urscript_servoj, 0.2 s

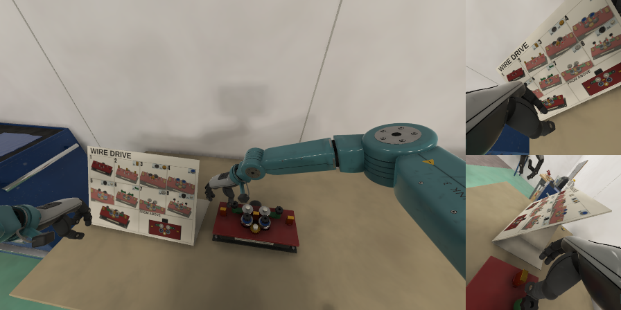R joints 94 22 -114 88 84 -29 10, 505 -7 110, 0 1 -100, 50 87 1, 55, tips 21 14 124, 24 84 125, 6 84 125. L joints 65 89 -76 128 51 -53 53, 410 371 164, 0 0 -100, -100 1 0, 9, tips 15 -29 125, 15 -64 125, 6 -44 74. Torso joints 379. Base. Camera 131 -9 599, 79 -9 -61, -11 -99 0
servoj([1.6402, 0.3797, -1.9828, 1.5301, 1.4719, -0.5090, 0.1802]) # right
rq_move(110) # right
set_thumb([0.021, 0.014, 0.124]) # right
set_index([0.024, 0.084, 0.125]) # right
set_middle([0.006, 0.084, 0.125]) # right
servoj([1.1419, 1.5481, -1.3283, 2.2409, 0.8816, -0.9201, 0.9235]) # left
rq_move(230) # left
set_thumb([0.015, -0.029, 0.125]) # left
set_index([0.015, -0.064, 0.125]) # left
set_middle([0.006, -0.044, 0.074]) # left
set_torso([0.379])
set_base([0.000, 0.000, 0.0000])

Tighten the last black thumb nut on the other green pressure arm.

servoj([1.6264, 0.3864, -1.9630, 1.4845, 1.5371, -0.5189, 0.0810]) # right
rq_move(112) # right
set_thumb([0.014, 0.016, 0.124]) # right
set_index([0.024, 0.085, 0.125]) # right
servoj([1.1420, 1.5487, -1.3282, 2.2427, 0.8810, -0.9206, 0.9246]) # left
rq_move(229) # left
set_thumb([0.015, -0.030, 0.125]) # left
set_base([0.000, 0.000, -0.0002])
